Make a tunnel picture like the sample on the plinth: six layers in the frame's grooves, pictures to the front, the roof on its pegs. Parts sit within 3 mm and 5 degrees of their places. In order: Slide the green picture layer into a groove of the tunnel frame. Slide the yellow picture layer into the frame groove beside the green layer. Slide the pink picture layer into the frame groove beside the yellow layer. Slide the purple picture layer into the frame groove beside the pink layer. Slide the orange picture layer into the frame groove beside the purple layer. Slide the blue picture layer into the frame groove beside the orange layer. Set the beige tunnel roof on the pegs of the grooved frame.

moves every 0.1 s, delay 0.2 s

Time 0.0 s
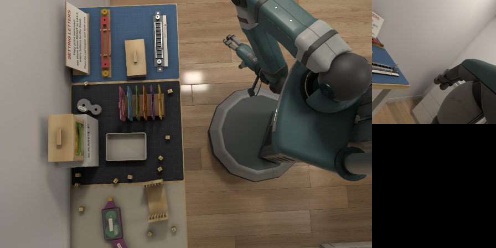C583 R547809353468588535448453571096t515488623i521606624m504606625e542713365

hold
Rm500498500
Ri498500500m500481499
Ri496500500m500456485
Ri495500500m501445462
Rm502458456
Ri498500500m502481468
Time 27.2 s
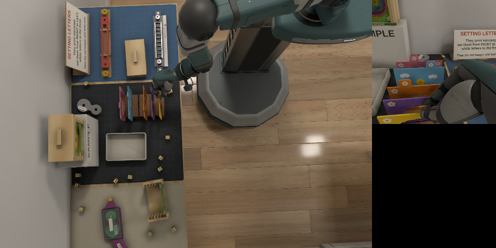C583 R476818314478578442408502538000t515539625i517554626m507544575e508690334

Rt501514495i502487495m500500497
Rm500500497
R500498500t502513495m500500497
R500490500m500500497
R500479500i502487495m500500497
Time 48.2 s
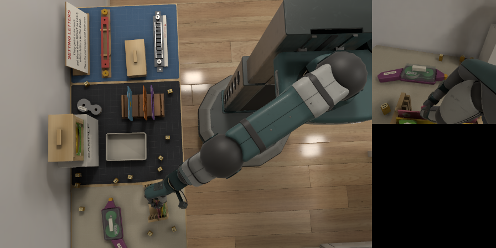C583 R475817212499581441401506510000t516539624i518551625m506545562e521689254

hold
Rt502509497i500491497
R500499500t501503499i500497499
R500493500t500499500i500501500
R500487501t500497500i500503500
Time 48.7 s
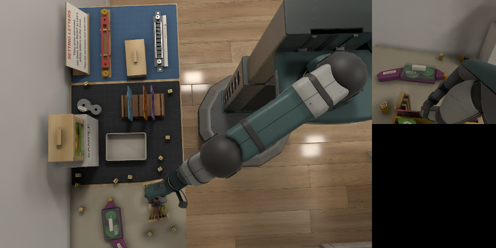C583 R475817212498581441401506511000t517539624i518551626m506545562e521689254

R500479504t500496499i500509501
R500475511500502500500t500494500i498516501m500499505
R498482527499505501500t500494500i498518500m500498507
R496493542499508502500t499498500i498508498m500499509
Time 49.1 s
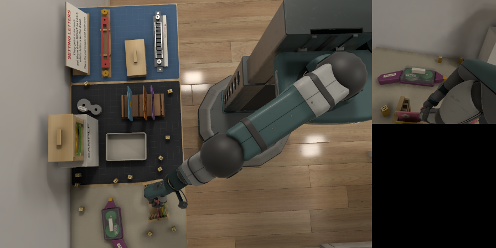C583 R475813213498581441401506511000t516535624i518551626m506545562e521684254

R496501550499509502500t499501500i499500499m500500505
R495503551499510502500m500500505
R496503550499510502500m500500502
R496503547499510502500m500500502
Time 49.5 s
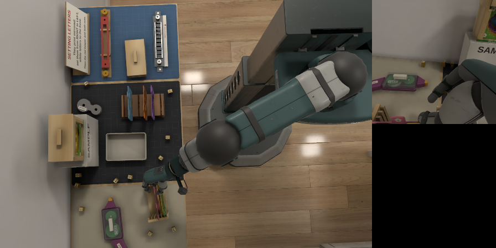C583 R473808228491580441402504520008t515531624i516565625m506543571e517679262

R497502537500508501500
R498502526500505501500
R499501514
hold
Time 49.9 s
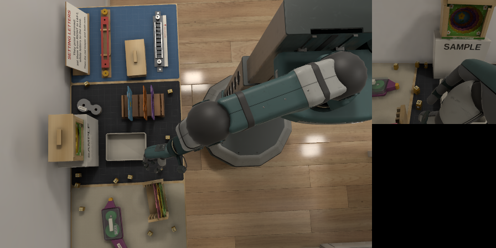C583 R471809247481579442406502533006t515532624i516562626m506543574e513681271

hold
R499500500500500500500
B499500500
B494500500
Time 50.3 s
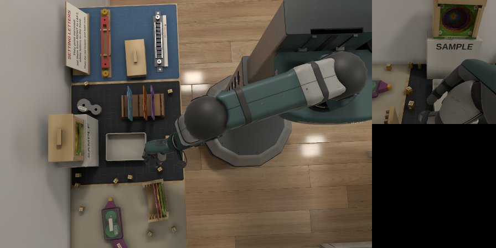C583 R471809250479579442406501535006t515532624i516562626m506543574e512681273

B483500500
B470500500
B458500500
B449500500
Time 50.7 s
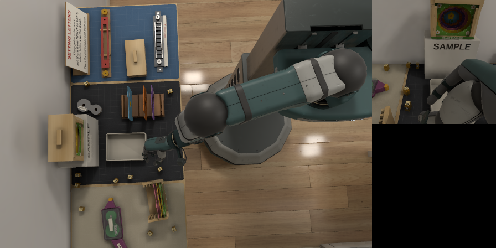C583 R470810254479579443406501535006t515532624i516562626m506543574e512681276

B442500500
B437500500
B434500500
B433500500
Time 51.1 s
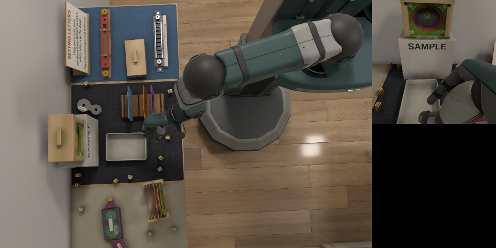C583 R470809276479579442406501535006t515532624i516562626m506543574e511681297

B435500500
B440500500
B448500500
R500500499 B456500500
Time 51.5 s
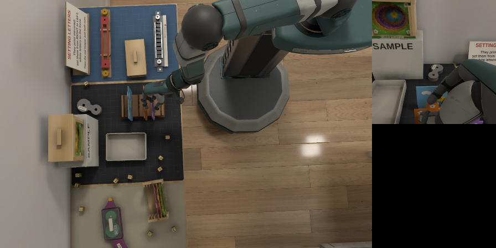C583 R469809304479579442406501535006t515532624i516562626m506543574e510681325

B467500500
B479500500
B491500500
hold
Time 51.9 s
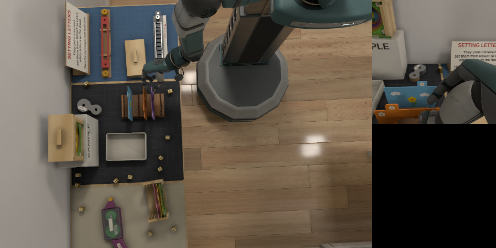C583 R468809322479579442406501535006t515532624i516562626m506543574e509681344

hold
hold
hold
R500509498t500504500i500495500
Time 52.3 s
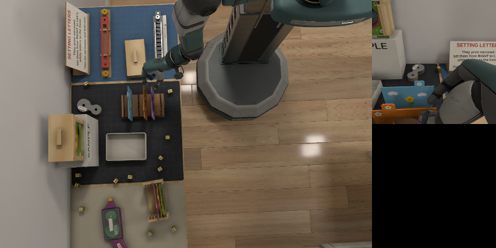C583 R468809322479579442406501535006t515532624i516562626m506543574e509681346

R500518495499500500500
R501521496t500504500i500494500
R500518499t500504500i501494500
R500511501t500504500i501494500
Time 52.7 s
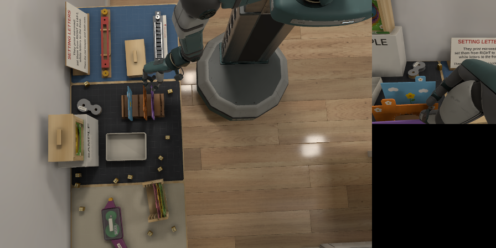C583 R468814321479579442406502535001t515535624i516558626m506543574e509685345

Rt500504500i501494499
R500500500t500505500
Rt500503499i500495499
Rt501508497i501491497m500500498
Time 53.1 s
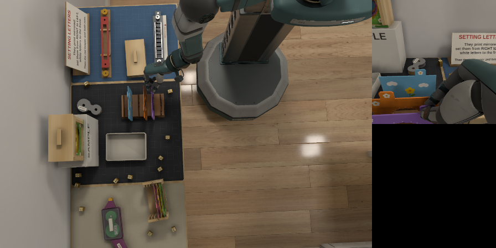C583 R468818321479578441406502535000t515538625i517553626m506543574e509690345

Rt501512495i502485494m500500497
Rt501514495i502487495m500500497
R500499500t502515495i502490496m500500497
R500491500t502514495m500500497
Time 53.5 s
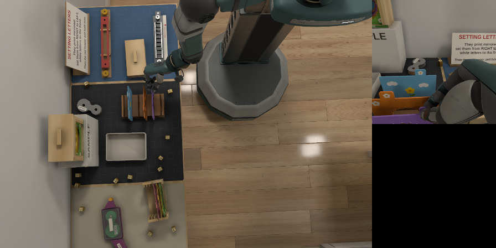C583 R468818321479578441406502535000t515537625i517549625m506543572e509690345

R500481500t502514495m500500497
R500469500
R500459500t502512496i502487495m500500497
R500453500
